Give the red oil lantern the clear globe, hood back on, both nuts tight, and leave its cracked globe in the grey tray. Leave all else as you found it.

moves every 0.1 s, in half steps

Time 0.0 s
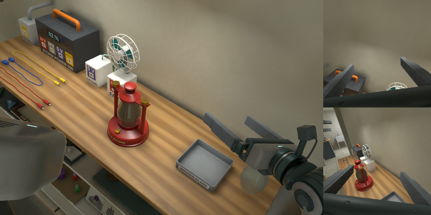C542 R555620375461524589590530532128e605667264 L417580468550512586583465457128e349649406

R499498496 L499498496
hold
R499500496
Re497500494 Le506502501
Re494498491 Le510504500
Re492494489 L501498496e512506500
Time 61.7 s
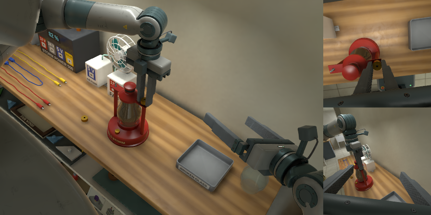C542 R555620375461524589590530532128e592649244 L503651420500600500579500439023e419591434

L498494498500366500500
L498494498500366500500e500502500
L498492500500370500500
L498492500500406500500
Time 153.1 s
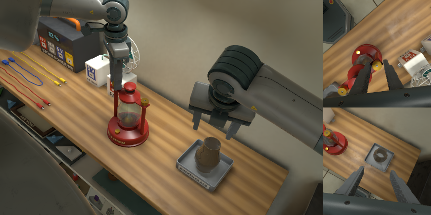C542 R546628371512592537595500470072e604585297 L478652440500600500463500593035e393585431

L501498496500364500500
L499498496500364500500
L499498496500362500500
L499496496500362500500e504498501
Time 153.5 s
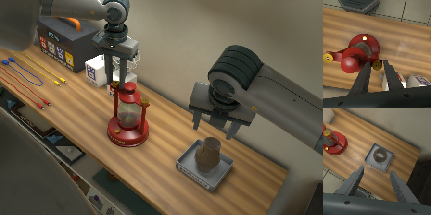C542 R546628371512592537595500470072e604585297 L478652440500600500406500535035e393586431

L499498496500362500500
L501498496500362500500
L502498498500362500500
L502496498500364500500
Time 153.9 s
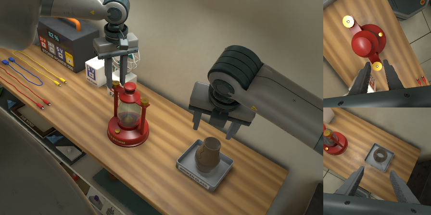C542 R546628371512592537595500470072e604585297 L478652440500600500418500442035e394586431

L500498498500364500500e504496501
L499498496500362500500
L499498496500362500500
L499496496502362500500
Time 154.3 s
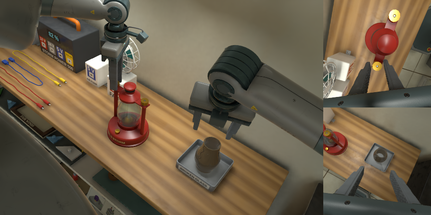C542 R546628371512592537595500470072e604585297 L478652440500600499490499401035e393585431

L500498498502362500500
L500498498502362500500
L500498498500364500500e504498501
L499498496500364500500
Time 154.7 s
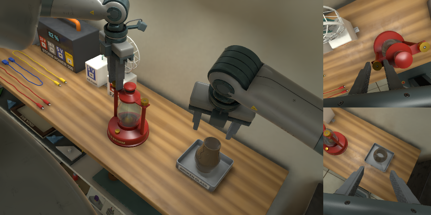C542 R546628371512592537595500470072e604585297 L478652440500600500568500427035e393586431

L501496496500362500500
L501496496500362500500
L502498498500362500500
L500498498500368500465e504498501
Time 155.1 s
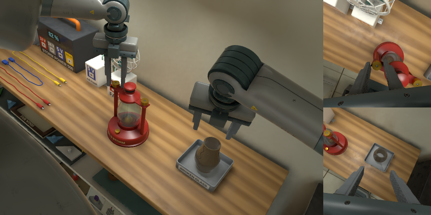C542 R546628371512592537595500470072e604585297 L478652440500600500600500504035e393586431

L500498498500406500500
L499496496500452500500
hold
L499496496500502500500
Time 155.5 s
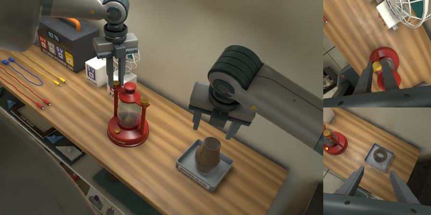C542 R546628371512592537595500470072e604585297 L478652440500600500590500544023e393586431

L499496496500542500500
L499496496500588500500
L501496496500624500500
L501496496500636500500
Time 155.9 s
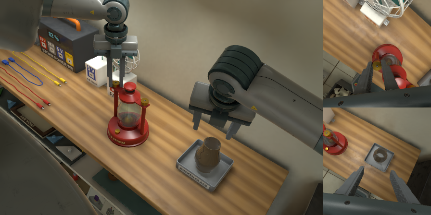C542 R546628371512592537595500470072e604585297 L478652440500600500599500512023e393586431

L499496496500638500500e504496501
L499496496500638500500
L499496496500638500500
L499496496500638500500
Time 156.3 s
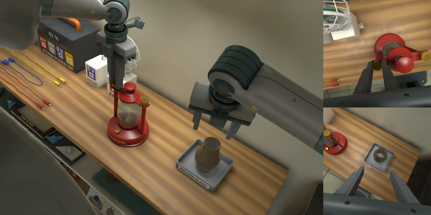C542 R546628371512592537595500470072e604585297 L478652440500600500567500426023e393586431

L499496496500638500500
L499496496500638500500e504496501
L500498498500638500500
L500498498500638500500
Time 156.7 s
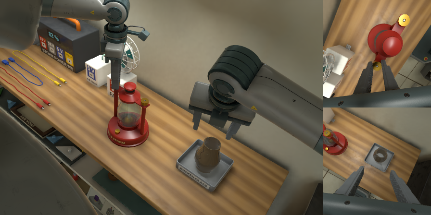C542 R546628371512592537595500470072e604585297 L478652440500600500487500401023e393585431

L500498498500638500500
L500498498500638500500
L500498498500638500500e504496501
L500498498500638500500
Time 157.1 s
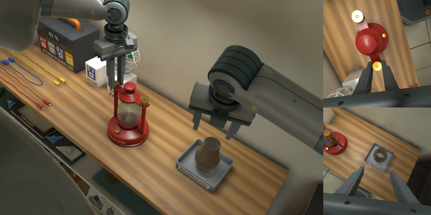C542 R546628371512592537595500470072e604585297 L478652440500600500417500445023e393586431

L500498498500638500500
L500498498500636500500
L500498498500612500500
L500498498500582500500
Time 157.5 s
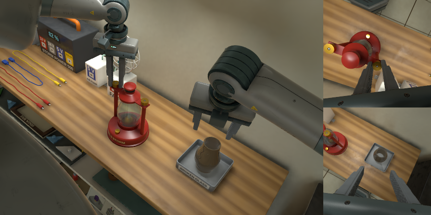C542 R546628371512592537595500470072e604585297 L478652440500600500403500523023e393586431

L500498498500562500500
L500498498500554500500
L500498498500552500500e504494501
L500498498500550500500
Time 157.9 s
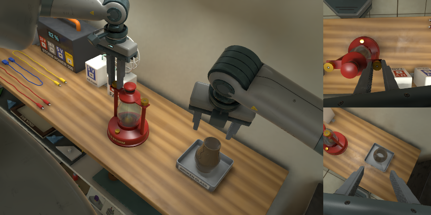C542 R546628371512592537595500470072e604585297 L478652440500600500415500552023e393586431

L500498498500536500500
L500498498500520500500
hold
hold
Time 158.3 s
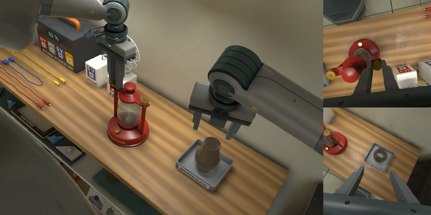C542 R546628371512592537595500470072e604585297 L478652440500600500426500567023e393585431

hold
L499496496500502500512
hold
hold
L502498498500502500500
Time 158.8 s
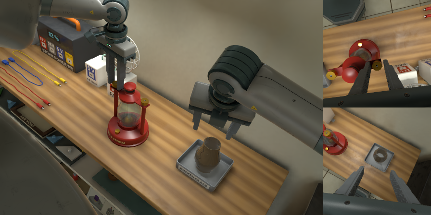C542 R546628371512592537595500470072e604585297 L478652440500600500426500568035e393585431

L502494498
L502488498
L499474496502498500500
L499456496504492499500
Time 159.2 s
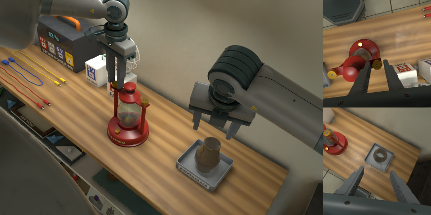C542 R546628371512592537595500470072e604585297 L478651440500600500427500568035e393584431

L493438497509486496535
L480424500515476495500
L460422501521468492500
L434428504524460489500
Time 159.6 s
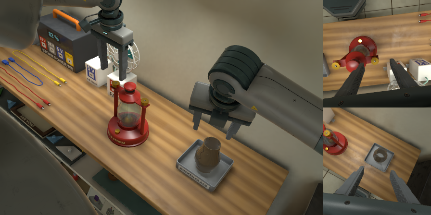C542 R546628371512592537595500470072e604585297 L475639440503600509418497558070e388580430

L414438506526456487500
L396450509526454485500
L392460508523456483500
L398466509521460484500
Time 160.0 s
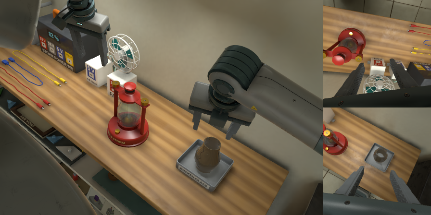C542 R546628371512592537595500470072e604585297 L460630442507597524407497536070e369578423

L416472506518468486500
L440478503515476491500
L462486501509486494500
hold
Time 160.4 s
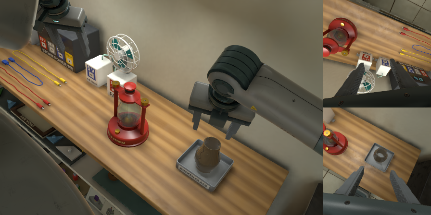C542 R546628371512592537595500470072e604585297 L445625443509593536401503516070e356579415

L494496499
hold
hold
hold
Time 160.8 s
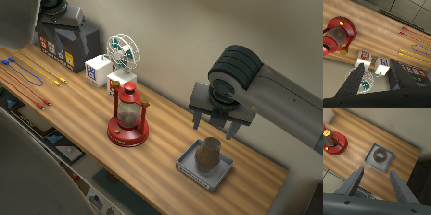C542 R546628371512592537595500470072e604585297 L444625444509593537401503516070e355579414

hold
hold
hold
hold
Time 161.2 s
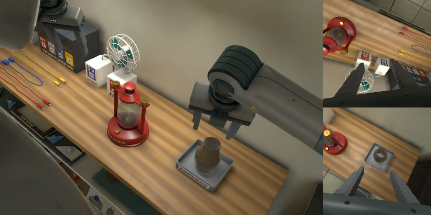C542 R546628371512592537595500470072e604585297 L444625444509593537401503516070e355579414

done
